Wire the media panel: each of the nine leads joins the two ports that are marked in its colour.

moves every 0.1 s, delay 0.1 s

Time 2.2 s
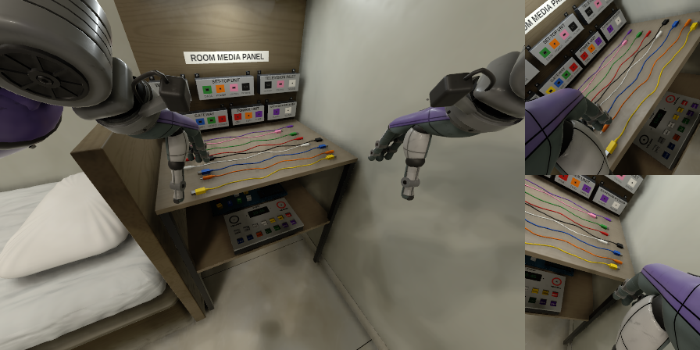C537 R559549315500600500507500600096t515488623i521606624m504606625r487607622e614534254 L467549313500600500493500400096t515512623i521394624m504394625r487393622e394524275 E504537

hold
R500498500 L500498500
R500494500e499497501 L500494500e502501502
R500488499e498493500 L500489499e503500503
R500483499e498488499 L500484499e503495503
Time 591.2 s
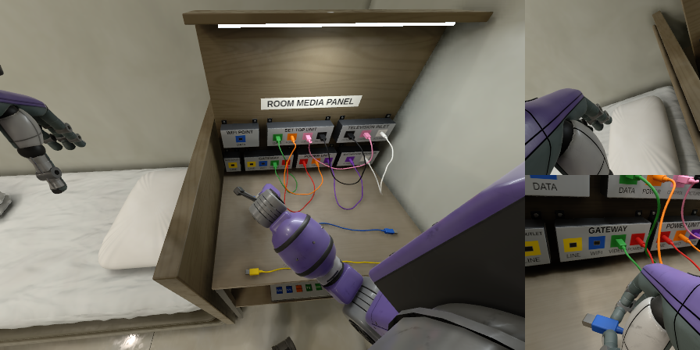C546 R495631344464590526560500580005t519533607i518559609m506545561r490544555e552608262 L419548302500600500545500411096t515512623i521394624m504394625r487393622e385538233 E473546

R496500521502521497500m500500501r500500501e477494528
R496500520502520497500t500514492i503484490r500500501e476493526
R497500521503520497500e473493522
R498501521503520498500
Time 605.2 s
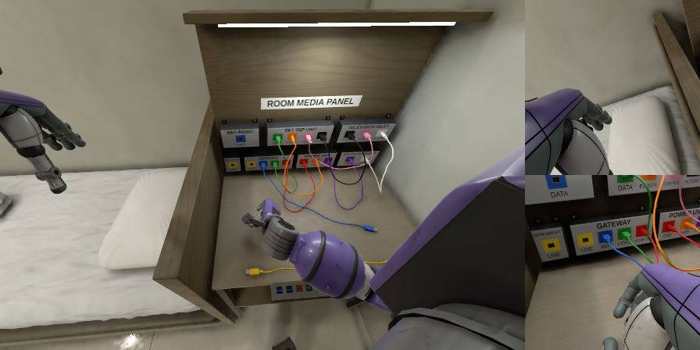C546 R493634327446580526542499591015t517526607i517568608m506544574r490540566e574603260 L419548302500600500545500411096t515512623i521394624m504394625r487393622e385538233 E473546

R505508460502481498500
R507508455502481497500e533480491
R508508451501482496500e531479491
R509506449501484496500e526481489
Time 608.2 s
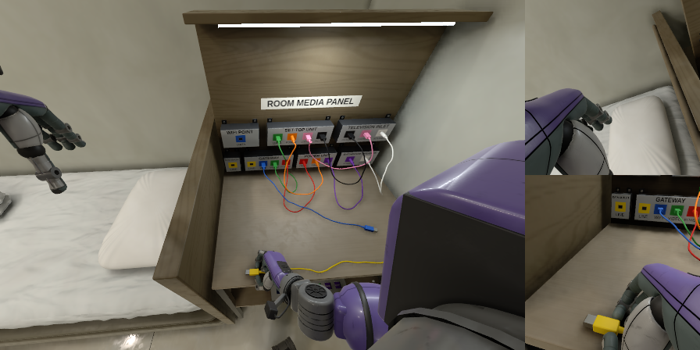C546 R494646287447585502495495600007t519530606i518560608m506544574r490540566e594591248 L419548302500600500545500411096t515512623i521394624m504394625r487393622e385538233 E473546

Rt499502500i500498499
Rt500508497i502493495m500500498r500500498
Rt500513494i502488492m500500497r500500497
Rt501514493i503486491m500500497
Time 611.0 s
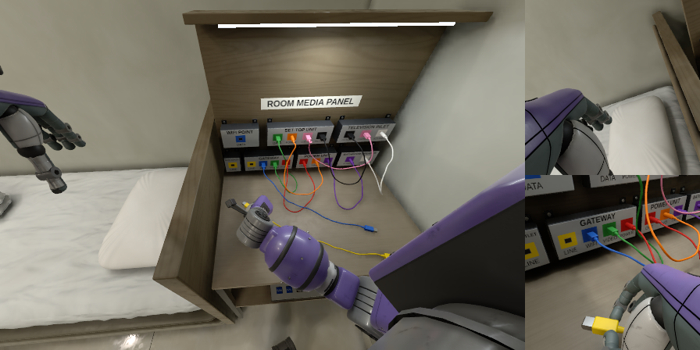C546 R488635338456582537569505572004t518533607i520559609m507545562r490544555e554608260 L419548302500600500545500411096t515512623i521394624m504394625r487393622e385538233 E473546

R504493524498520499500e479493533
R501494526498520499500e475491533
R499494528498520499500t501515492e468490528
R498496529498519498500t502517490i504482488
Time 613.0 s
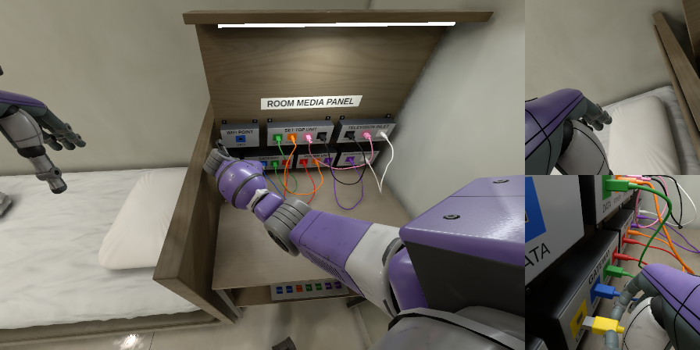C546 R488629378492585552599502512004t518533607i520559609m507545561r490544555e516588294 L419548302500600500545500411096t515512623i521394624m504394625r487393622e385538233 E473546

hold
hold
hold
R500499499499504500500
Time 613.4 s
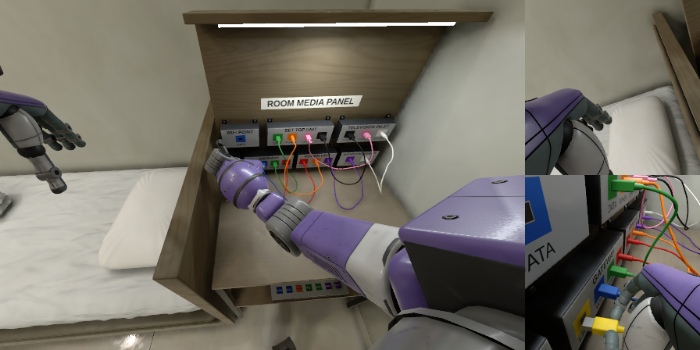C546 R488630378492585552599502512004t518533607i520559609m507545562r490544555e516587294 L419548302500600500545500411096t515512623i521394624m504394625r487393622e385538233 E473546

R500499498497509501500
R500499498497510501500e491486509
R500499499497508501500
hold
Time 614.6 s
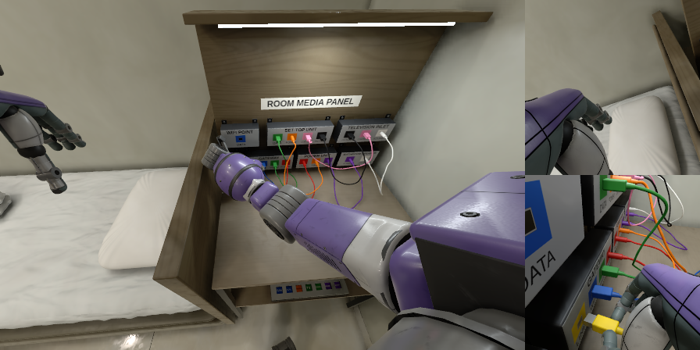C546 R488629378497587549600503500005t520532607i518558609m507545562r490543555e513582298 L419548302500600500545500411096t515512623i521394624m504394625r487393622e385538233 E473546

hold
hold
R500500499502495499500
R501501498503489498500
R501502498503488498500
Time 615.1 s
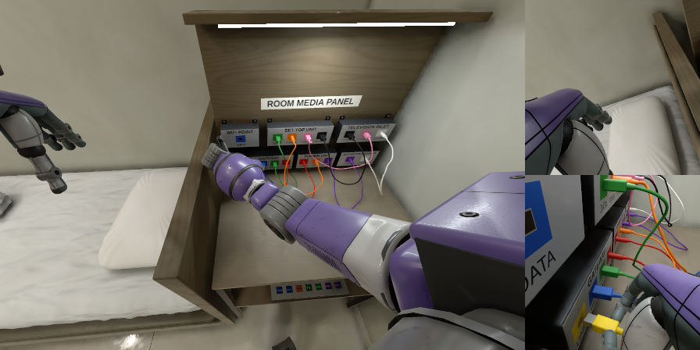C546 R488629378496587549600503502005t520532607i518558609m507545563r490543555e514583298 L419548302500600500545500411096t515512623i521394624m504394625r487393622e385538233 E473546

R500501500503491498500
R500500502502495499500
hold
Rt500515492i503485491
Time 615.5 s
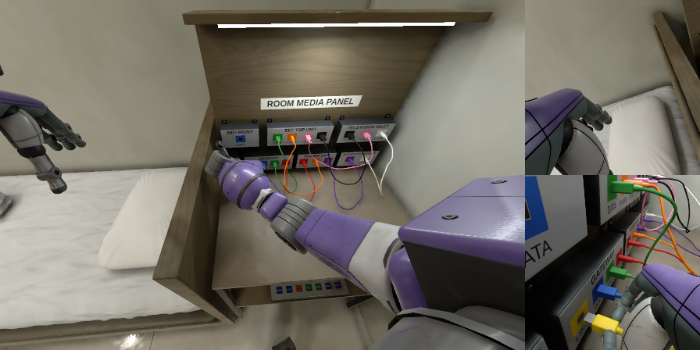C546 R488630378492585552599500515005t520532607i518558609m507545563r490543555e519588295 L419548302500600500545500411096t515512623i521394624m504394625r487393622e385538233 E473546

R500500500
hold
hold
hold
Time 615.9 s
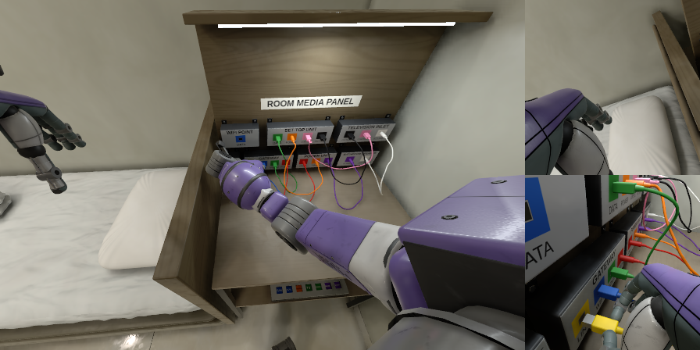C546 R488629378492585552599500515005t520532607i519558609m507545563r490543555e519588295 L419548302500600500545500411096t515512623i521394624m504394625r487393622e385538233 E473546

hold
hold
R499500501497504501500
R499500502495508501500
R499500503496507501500
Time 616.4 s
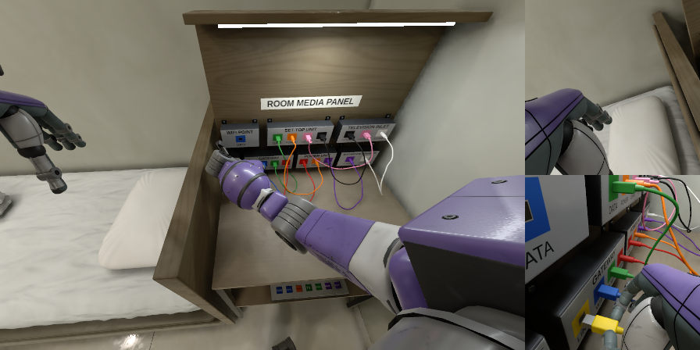C546 R488630378492586551599501513004t519532607i519558609m507545563r490543555e518587296 L419548302500600500545500411096t515512623i521394624m504394625r487393622e385538233 E473546

R500501504
R500500504
R499499504
Rt501516491i502483489
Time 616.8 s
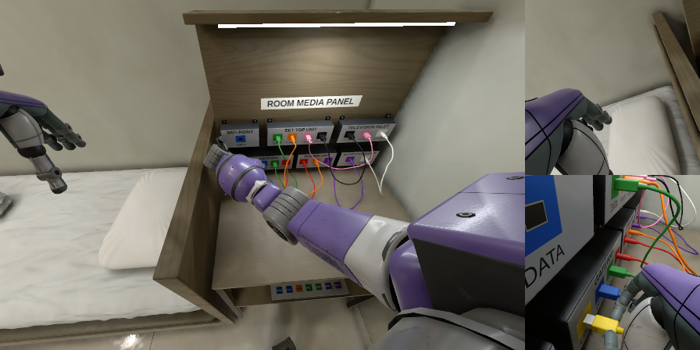C546 R488630380495587548600502507004t519532607i519558609m507545563r490543555e514582298 L419548302500600500545500411096t515512623i521394624m504394625r487393622e385538233 E473546

Rt502519489i503481487
R500500502t503522487i504478484
Rt503524484i505476481
Rt503527481i506474479
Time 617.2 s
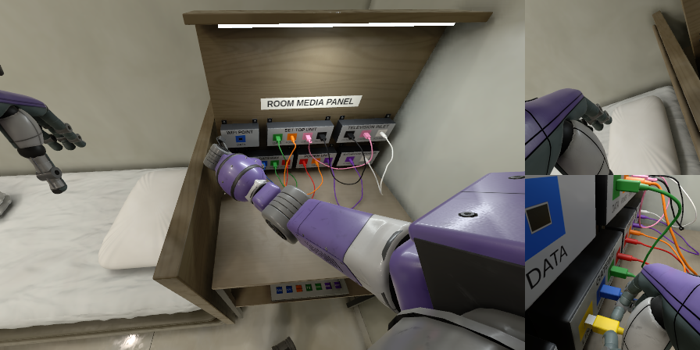C546 R488630380495587548600502507005t519532607i518558609m507545563r490543555e514582298 L419548302500600500545500411096t515512623i521394624m504394625r487393622e385538233 E473546

Rt504529479i507473477
hold
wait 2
R501501503
R501501504
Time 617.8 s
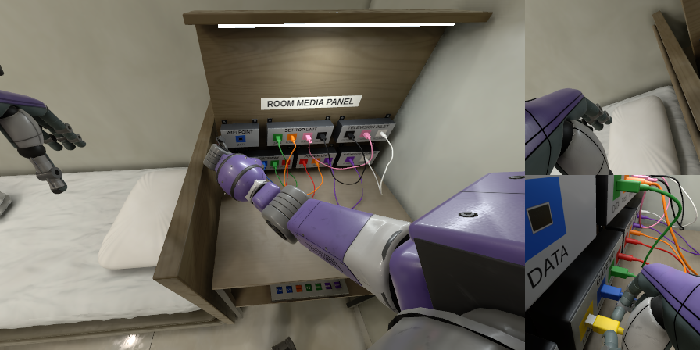C546 R488630380495587548600502508004t519533607i518559609m507545563r490543555e514582298 L419548302500600500545500411096t515512623i521394624m504394625r487393622e385538233 E473546

R501501505
R500500506
R500499508
R500499509
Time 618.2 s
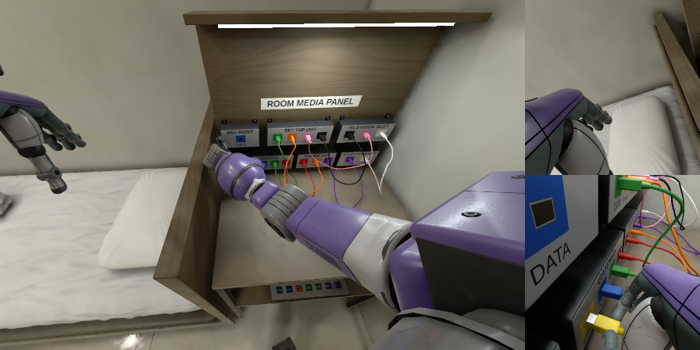C546 R488630381495588548600502507004t519533607i518559609m507545563r490543555e513581299 L419548302500600500545500411096t515512623i521394624m504394625r487393622e385538233 E473546

R500499510
R500500507
R500500506
R501500505
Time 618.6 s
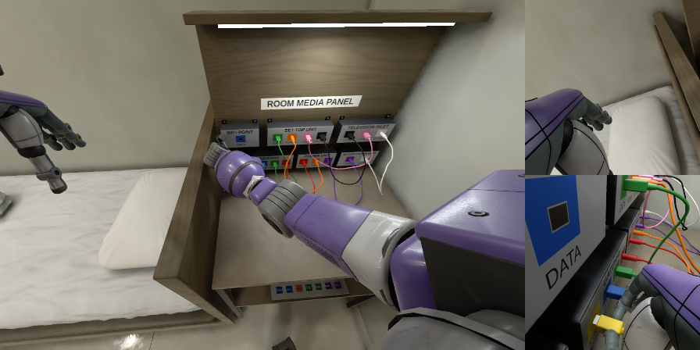C546 R488630382495587548600502507004t519533607i518559609m507545563r490543555e512579300 L419548302500600500545500411096t515512623i521394624m504394625r487393622e385538233 E473546

hold
hold
R500500503t502516491i504483490
R500500501t501500500i500499500
Rt500499500i500501500
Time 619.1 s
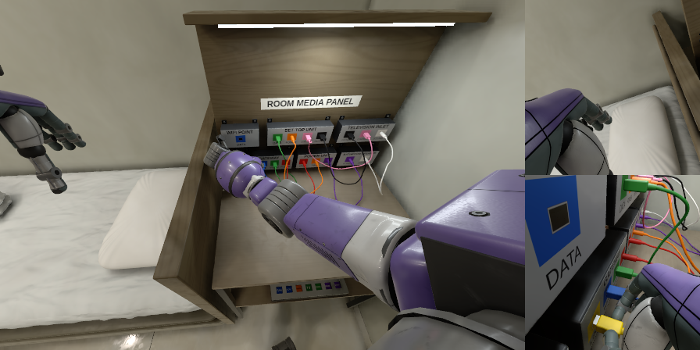C546 R487630382495587548600502507004t518533607i518559609m507545563r490543555e512579300 L419548302500600500545500411096t515512623i521394624m504394625r487393622e385538233 E473546

R500500501t500498500i500502500
Rt500498500i500502500
R500500500t500497500i500503500
hold
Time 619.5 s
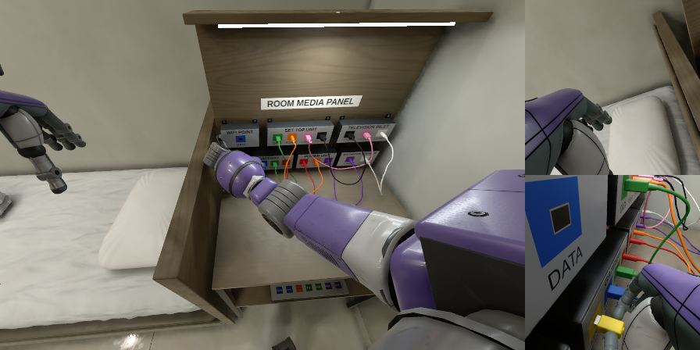C546 R487630382495587548600502507008t518531607i518562609m507545563r490543555e512579300 L419548302500600500545500411096t515512623i521394624m504394625r487393622e385538233 E473546

Rt500500499i500502499m500499502r500499502
Rm500499505r500498504
Rt500501500
R500501499
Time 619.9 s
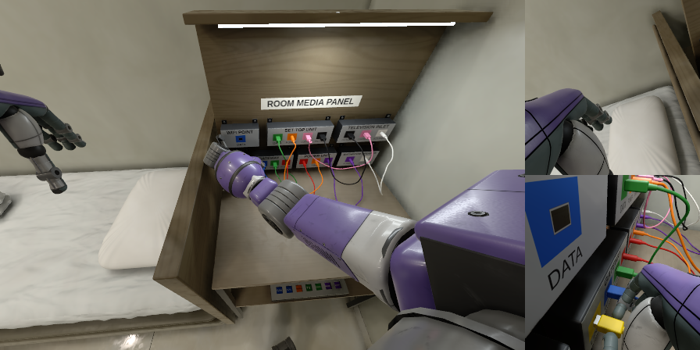C546 R487630382495587548600502507009t518530606i518564608m507544566r490542558e512579300 L419548302500600500545500411096t515512623i521394624m504394625r487393622e385538233 E473546

R501502492r500500501
R501503486i499500500
R501502486m500500502r500500502
R501501490t499501500i500499500m500499504r500499504
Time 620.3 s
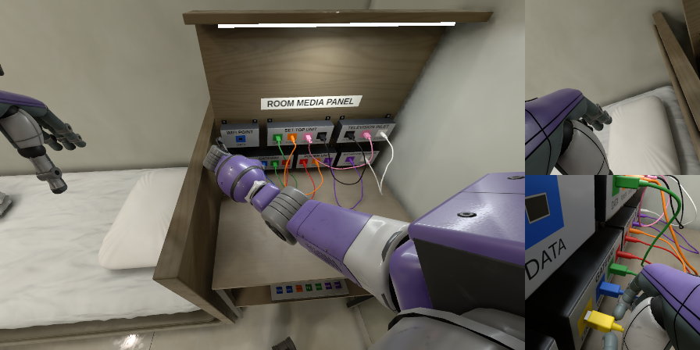C546 R488630378495587548600502507009t518530607i518564608m507544568r490541560e514584297 L419548302500600500545500411096t515512623i521394624m504394625r487393622e385538233 E473546

Rm500499505r500499505
Rm500500504r500499504
Rm500500503r500500503
hold
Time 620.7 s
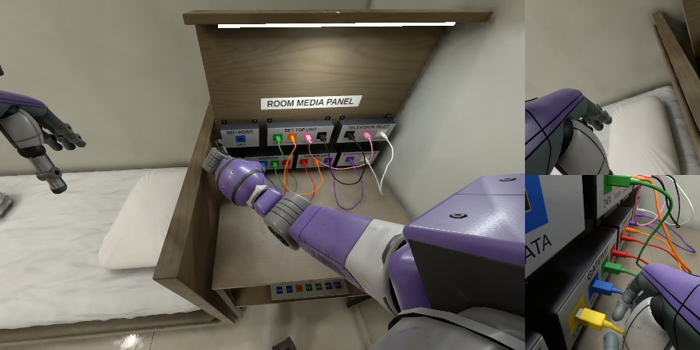C546 R488631377495587548600502507007t518531607i518563608m507543573r490540565e515585296 L419548302500600500545500411096t515512623i521394624m504394625r487393622e385538233 E473546

Rt500502500i500497500
Rt500504500i501495500
Ri501495500
Rt500503499i501496499
Rt500502499
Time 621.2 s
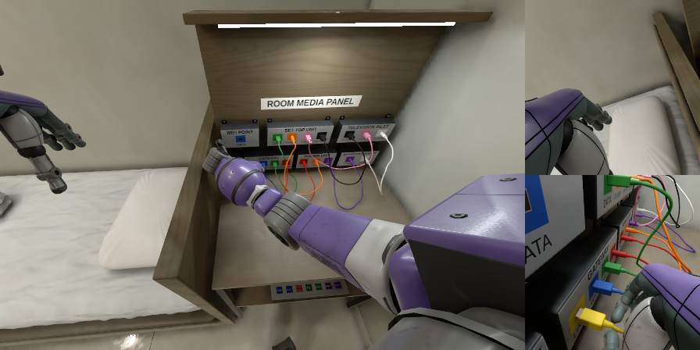C546 R488631377495587548600502507002t518534607i518559608m507543574r490540566e515585296 L419548302500600500545500411096t515512623i521394624m504394625r487393622e385538233 E473546

Ri500499500
Rt500499499i500498499
Rt501505496i501492496m500500498r500500498
Rt500499500i500499500m499500500r500500501
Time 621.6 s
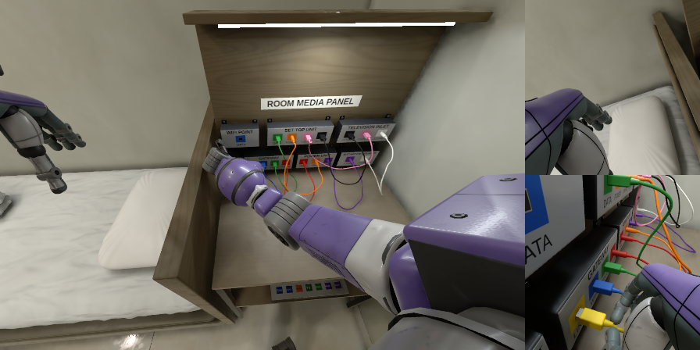C546 R488631377495587548600502507000t518536606i519556607m507543574r490540566e515585296 L419548302500600500545500411096t515512623i521394624m504394625r487393622e385538233 E473546

Rt501505498i501496498m500500499r500500499
Ri501496498m500500497r500500497
Rt500504499i500497499r500500497
Rt500502500i500499500m500500497r500500497
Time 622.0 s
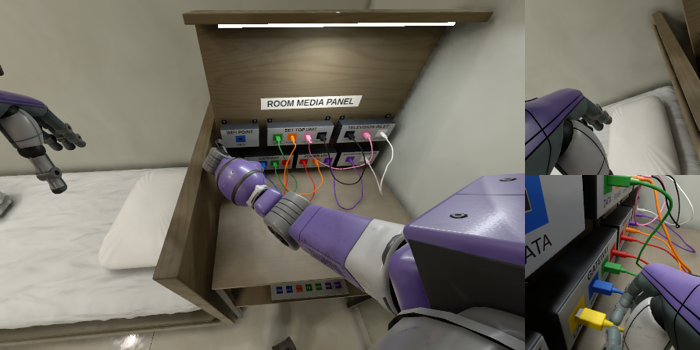C546 R488631377495587548600502507000t518537605i519554606m506543572r490540564e515585296 L419548302500600500545500411096t515512623i521394624m504394625r487393622e385538233 E473546

R500500502t500501500m500500497r500500497
R500499505
R499498506t500501500i500499500m500501498r500501498
R499498506m500501500r500501500
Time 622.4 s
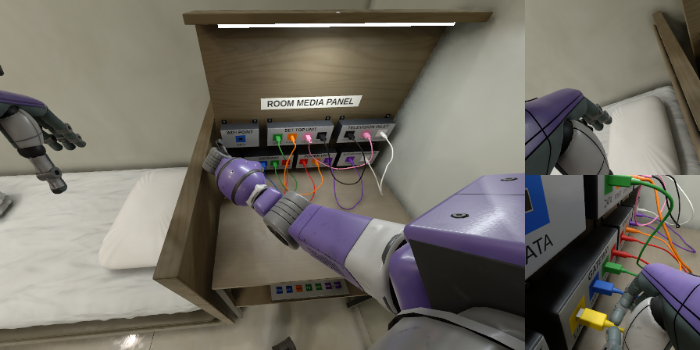C546 R488631377495587548600502507000t517537605i519555607m507543568r490540560e514584297 L419548302500600500545500411096t515512623i521394624m504394625r487393622e385538233 E473546

R499498506t501501500i500499500m500500502r500500501
R499498507r500500502
Rm500500502r500500502
Ri500499500m500500502r500500502
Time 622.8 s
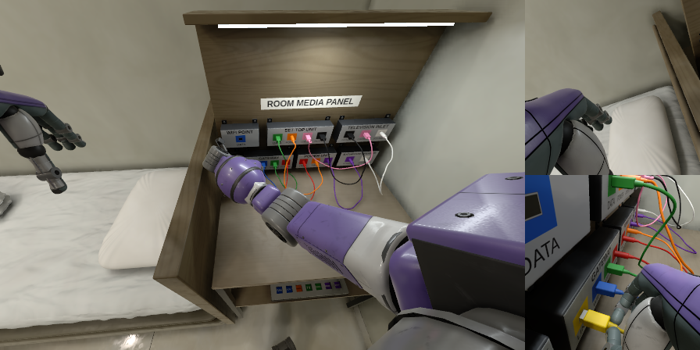C546 R488630379495588548600502507000t517537606i519555607m507543569r490541561e513583298 L419548302500600500545500411096t515512623i521394624m504394625r487393622e385538233 E473546

hold
Rt500500501m500500502r500500502
hold
R501499507t500501500
R502499508
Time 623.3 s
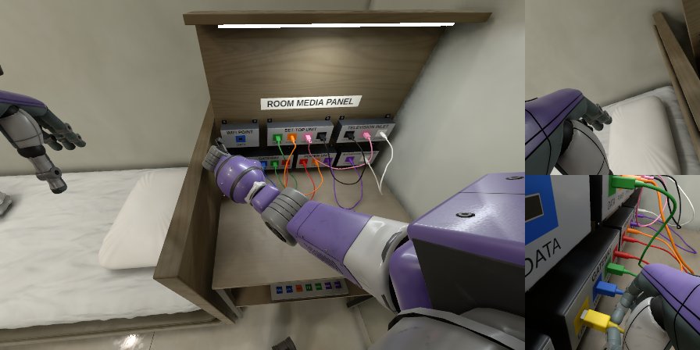C546 R487630379495588548600502507000t517537606i519556607m507543572r490541564e513583298 L419548302500600500545500411096t515512623i521394624m504394625r487393622e385538233 E473546

R502499510r500500499
R501499511t501500500
R500498512
R501498512t501500500
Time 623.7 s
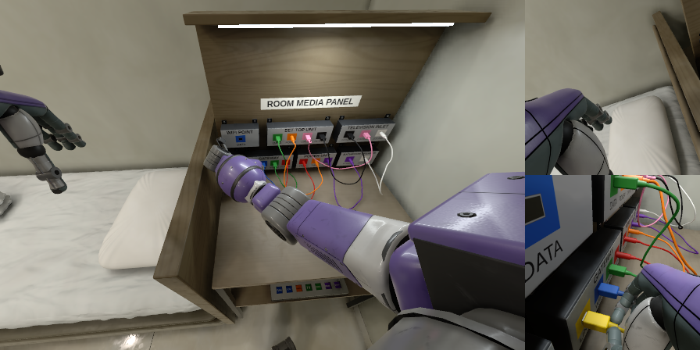C546 R488630380495588548600502507000t517537606i519555607m507543572r490541563e513582299 L419548302500600500545500411096t515512623i521394624m504394625r487393622e385538233 E473546

Rt501502500i500498500m500500499
Rt501503499i500497500m500500497r500500498
Rt501504499i500496499r500500497
Rm500500497
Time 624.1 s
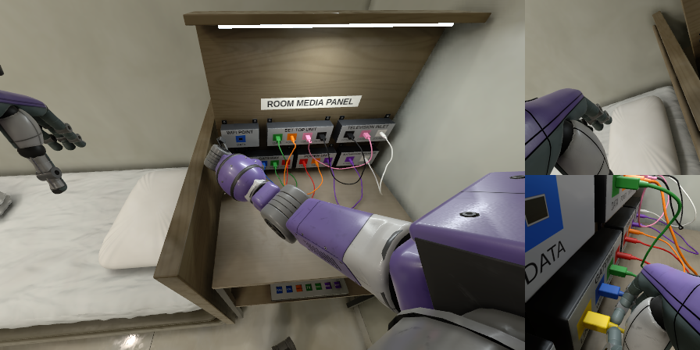C546 R488630380495588548600502507000t517537606i519555607m507544570r490541562e513582299 L419548302500600501545500411096t515512623i521394624m504394625r487393622e385538233 E473546

R500498510r500500498
R500499506t501501499i500499500m499500500r500500501
R500500502t501497500i500504501m500499503r500499504
R500500501t501495501i499507501m500498504r500499506
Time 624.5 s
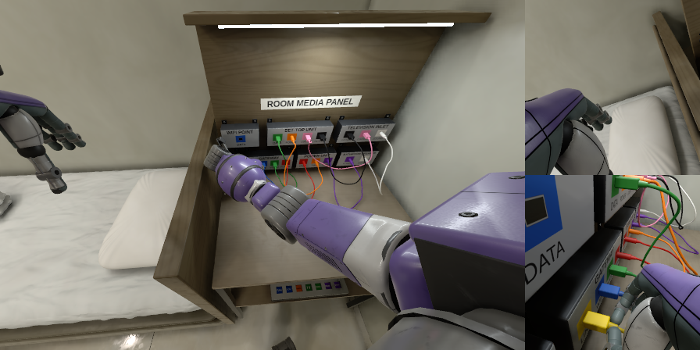C546 R488630380495587548600502507000t517537605i519555607m506543568r490541561e513582299 L419548302500600500545500411096t515512623i521394624m504394625r487393622e385538233 E473546

R500500500t501494501i499507501m500499504
Rt501495502i499507502
Rt501496501i500503501
R500496500i500501500m500501501
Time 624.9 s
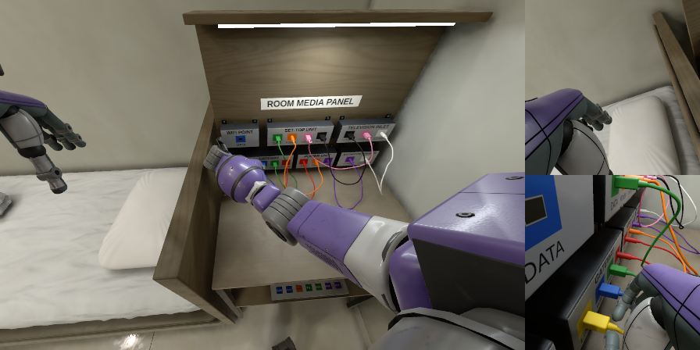C546 R488630379495587549600502507006t518531606i518563608m506542573r490540566e514583298 L419548302500600500545500411096t515512623i521394624m504394625r487393622e385538233 E473546

R500492500t499500500i500499500m500501502
R500490499
R500491498t500501500i500499500m500501501
R500494498
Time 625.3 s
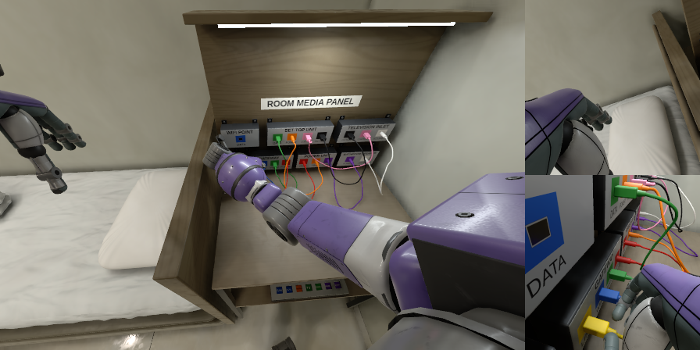C546 R488627379495587548600502507007t517531607i518563608m506543574r490540566e514583298 L419548302500600500545500411096t515512623i521394624m504394625r487393622e385538233 E473546

hold
hold
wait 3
Re495502495
R500497498t499495500i499505500e493505491
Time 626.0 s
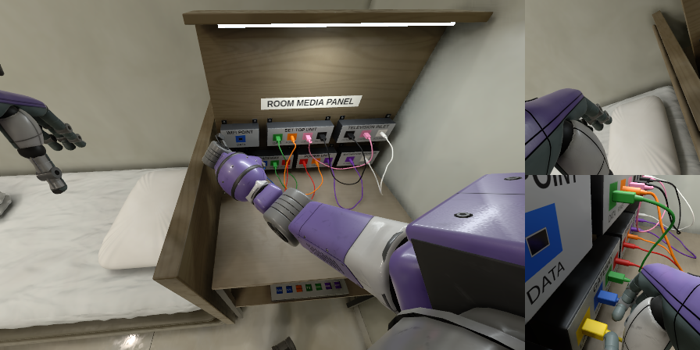C546 R488626379495587548600502507007t518531607i518563608m506544574r490540566e515583298 L419548302500600500545500411096t515512623i521394624m504394625r487393622e385538233 E473546

R501490491e497510488
R505485482499498501500e508518485
R510489468497494502500t500498500
R516498456496491503500
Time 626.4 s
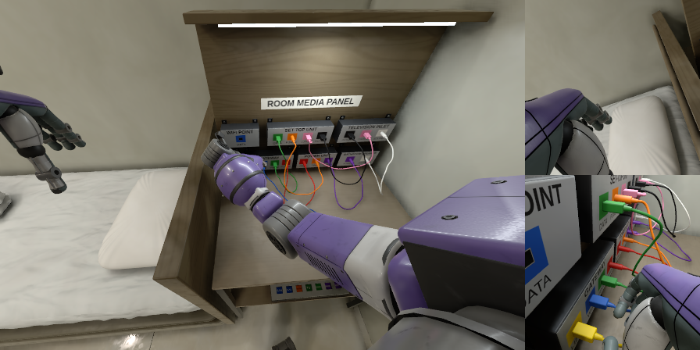C546 R489622374492588547599503509014t517526607i517568608m506544574r490540566e514587293 L419548302500600500545500411096t515512623i521394624m504394625r487393622e386538233 E473546

R520508451495489504500
R524516450494487503500e543532461
R528520452494486502500e547526461
R531520455494485502500e550520461
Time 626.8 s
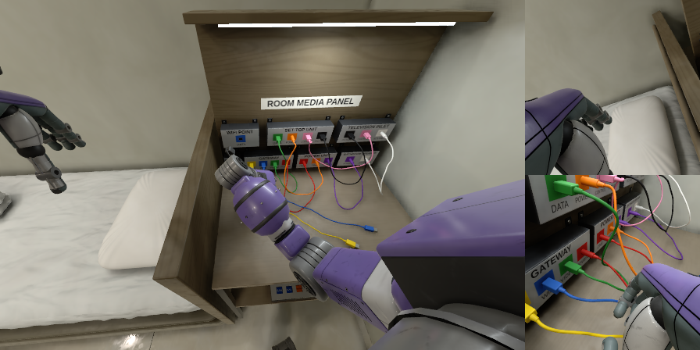C546 R497625354481590539596509525015t517526607i517568608m506544574r490540566e529602278 L419548302500600500545500411096t515512623i521394624m504394625r487393622e385538233 E473546

R535520457493483501500e554514461
R539519461493482499500e556508465
R542517467492482496500e557501471
R545514473492482494500
